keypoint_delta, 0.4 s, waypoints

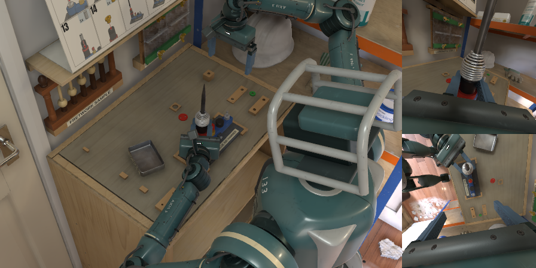R 112 876 1014, 1 100 0, -80 1 60, 110. L 44 1072 956, 8 9 99, 100 0 -8, 34. Base. Camera 2101, 3 76 65, 100 -4 0

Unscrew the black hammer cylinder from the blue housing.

R501500500499500500499500500 L579500525314499481350500416 B500500500
